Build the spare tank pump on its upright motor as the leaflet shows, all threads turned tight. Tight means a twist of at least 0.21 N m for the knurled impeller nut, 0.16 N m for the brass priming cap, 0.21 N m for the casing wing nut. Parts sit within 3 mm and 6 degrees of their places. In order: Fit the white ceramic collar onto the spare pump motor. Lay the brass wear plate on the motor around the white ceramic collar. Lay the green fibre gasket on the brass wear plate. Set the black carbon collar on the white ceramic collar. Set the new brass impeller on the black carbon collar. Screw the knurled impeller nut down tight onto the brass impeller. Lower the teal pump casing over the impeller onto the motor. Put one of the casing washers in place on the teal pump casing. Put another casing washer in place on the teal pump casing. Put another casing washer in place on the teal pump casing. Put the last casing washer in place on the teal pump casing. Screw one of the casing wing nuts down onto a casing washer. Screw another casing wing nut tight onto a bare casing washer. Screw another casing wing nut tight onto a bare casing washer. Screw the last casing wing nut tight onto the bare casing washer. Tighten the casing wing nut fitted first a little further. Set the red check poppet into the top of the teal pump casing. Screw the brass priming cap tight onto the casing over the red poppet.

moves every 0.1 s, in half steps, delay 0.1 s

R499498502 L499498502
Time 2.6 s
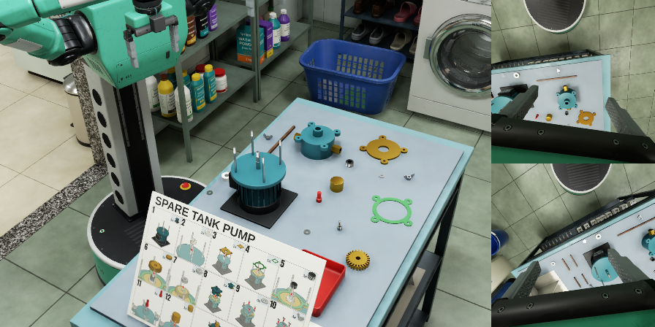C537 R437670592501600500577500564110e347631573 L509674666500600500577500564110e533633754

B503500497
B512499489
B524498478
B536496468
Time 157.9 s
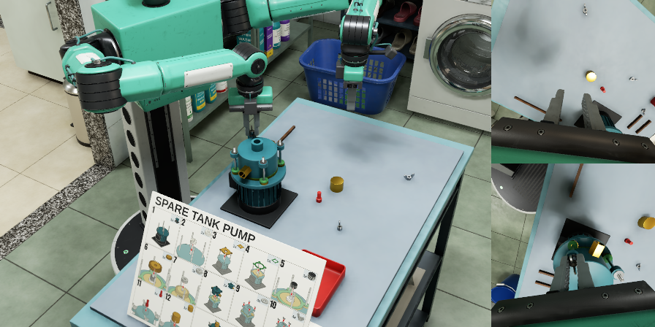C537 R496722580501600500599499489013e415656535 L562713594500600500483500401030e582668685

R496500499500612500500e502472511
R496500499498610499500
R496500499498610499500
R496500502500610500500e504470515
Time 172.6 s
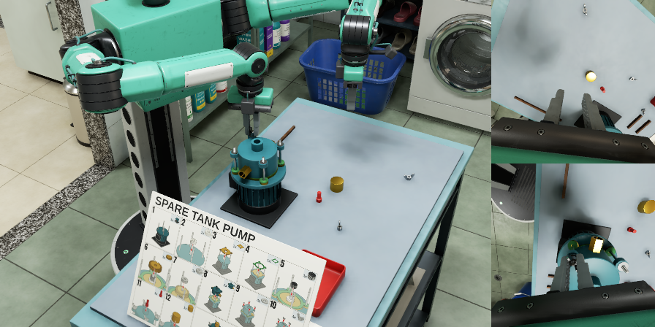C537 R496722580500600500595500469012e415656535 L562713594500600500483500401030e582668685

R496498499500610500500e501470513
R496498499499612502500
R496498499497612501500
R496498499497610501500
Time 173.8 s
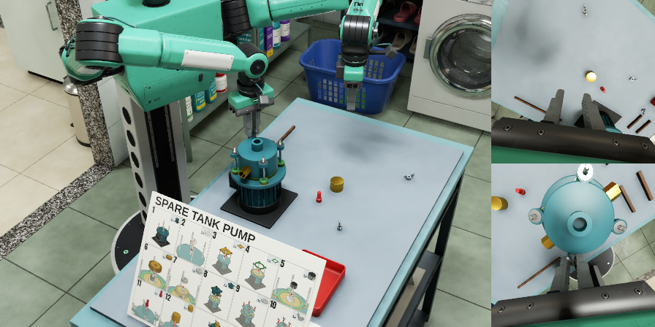C537 R496722580500600500409500459012e416636545 L562713594500600500483500401030e582668685

R494498501499612502500
R496498502499612502500
R496498502499610502500
R496498502499610502500
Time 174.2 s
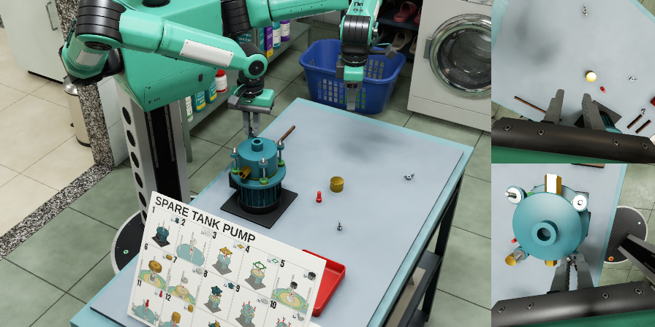C537 R496722580500600501407500537012e417627552 L562713594500600500483500401030e582668685

R496498502499604502526
R494498501499566502500
R494498501500526500500
R497498501500504500500
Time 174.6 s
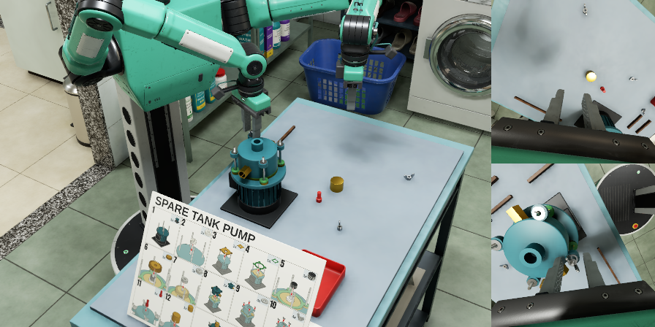C537 R496722581500600501444499583038e418619560 L562713594500600500483500401030e582668685

R498498499500492500500
R497498501500454500500
R497498501500414500500
R497500501500394500500
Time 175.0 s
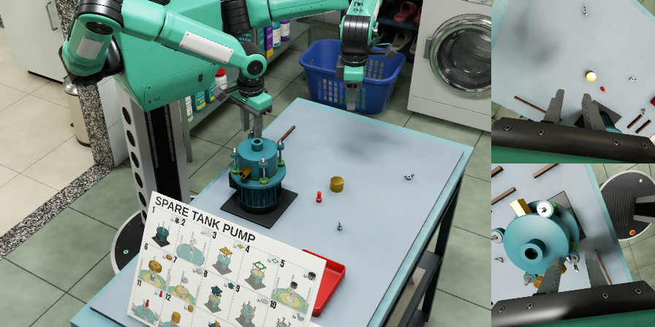C537 R496722581499600501428499569038e418621559 L562713594500600500483500401030e582668685

R497500501501390498500
R497498501501390498500
R497498501500390500500e498542467
R497498501500390500500
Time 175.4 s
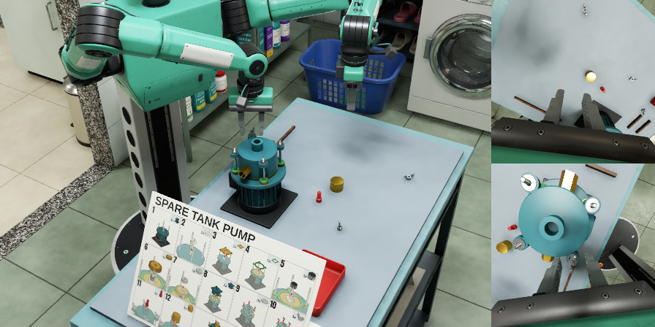C537 R496722580499600500400499497038e416630550 L562713594500600500483500401030e582668685

R497500501500390500500
R497500501501390498500
R497498501501390498500e500538476
R497498501500388500500
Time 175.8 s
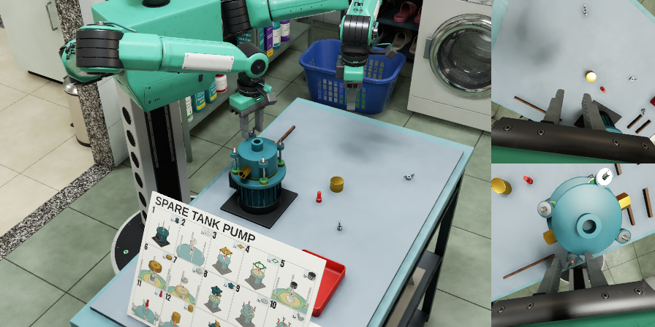C537 R496722580499600500433500426038e416638544 L562713594500600500483500401030e582668685

R496498502500388500500
R497500501500390500500
R497500501501390498500e500536483
R497498501502390501500
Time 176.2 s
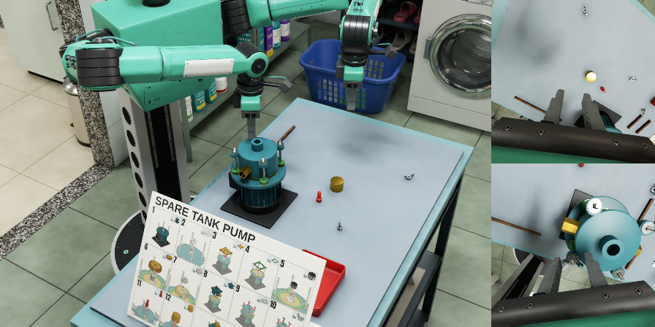C537 R496722580500600499507499400038e416646540 L562713594500600500483500401030e582668685

R497498501500390500500
R497498501500390500500
R497498501500390500500e501530488
R496498502502390501500
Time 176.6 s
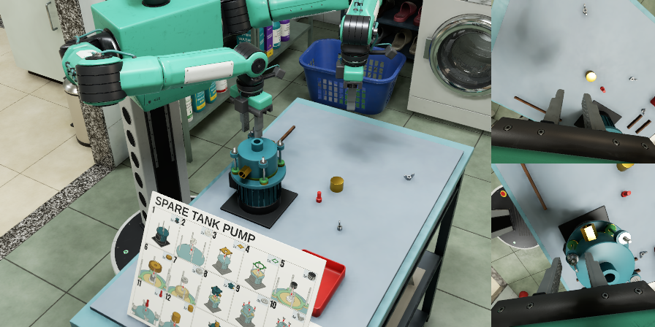C537 R496722580500600499576499435038e415653536 L562713594500600500483500401030e582668685

R496500502502388501500
R497500501501388498500e501530491
R497500501501390498500
R497498501500390500500
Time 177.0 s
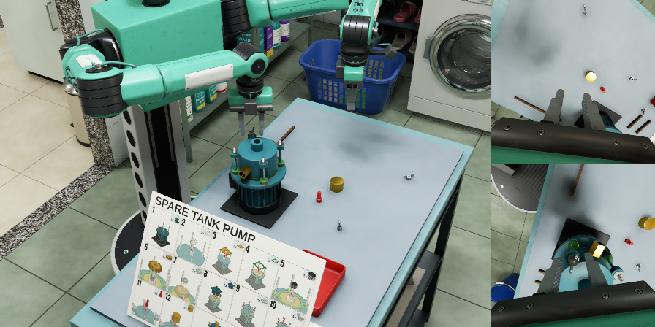C537 R496722580501600500599499510038e415658534 L562713594500600500483500401030e582668685

R496498502500390500500
R499498502500390500500e503522495
R497500501500388500500
R497498501500388500500
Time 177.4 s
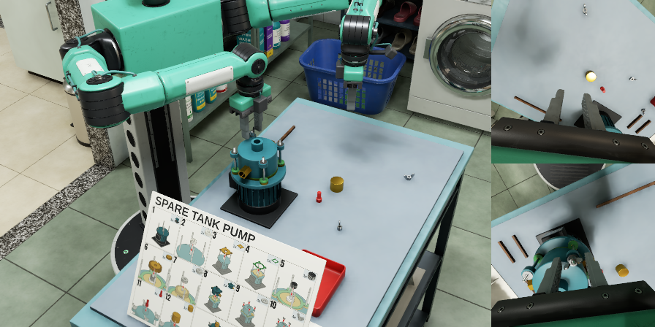C537 R496722580501600500562500578038e416664533 L562713594500600500483500401030e582667685

R496498502500390500500
R497498501500390500500e504518498
R497498501500396500500
R497498501500434500500
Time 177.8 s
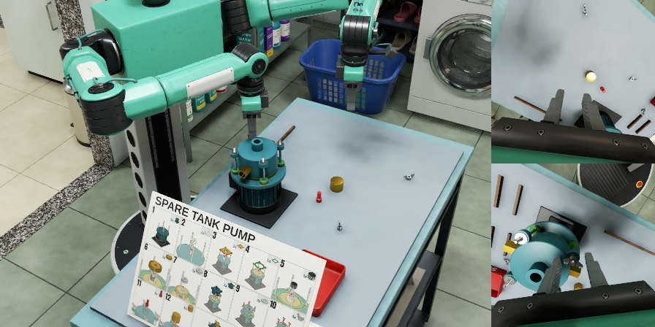C537 R496722580500600501487500599038e416668532 L562713594500600500483500401030e582668685

hold
R497498501500496500500
R497498501500500500469
hold
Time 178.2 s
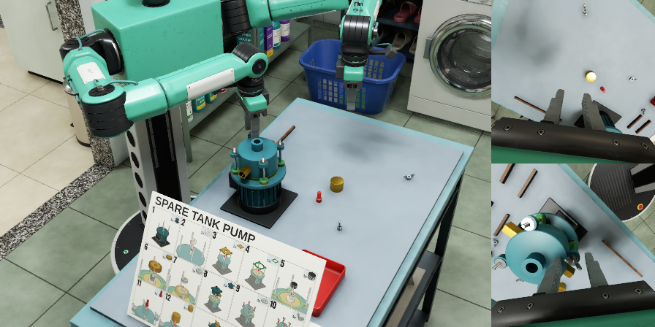C537 R496722580500600501467499594038e416669532 L562713594500600500483500401030e582668685

hold
hold
hold
hold
R496498502500544500500
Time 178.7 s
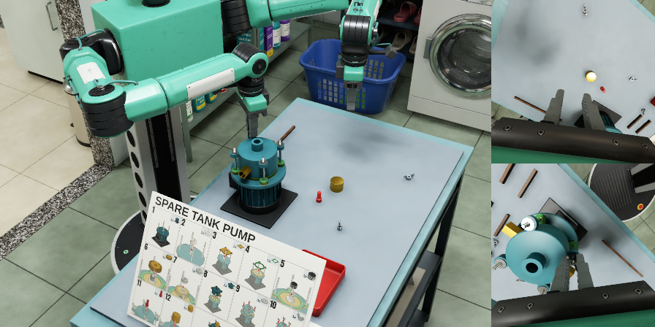C537 R496722580500600501467499595012e416669532 L562713594500600500483500401030e582668685

R496498502500588500500
R496498502500608500500e498480503
R497498501500608500500
R497498501500608500500
